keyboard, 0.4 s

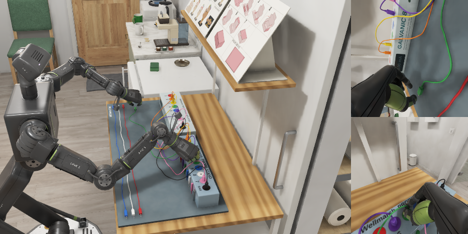R 112 1029 1290, 38 82 44, 76 0 -65, 0, tips 16 38 124, 17 53 126, 6 43 68, -10 41 60, -21 40 54. L -209 1098 1835, -3 78 62, -100 -2 -2, 8, tips 15 -31 124, 15 -63 126, 7 -44 74, -10 -41 66, -21 -39 60. Base. Camera 1148, 1 54 84, 100 -2 0

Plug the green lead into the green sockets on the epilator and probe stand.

L> f9 i14 q5
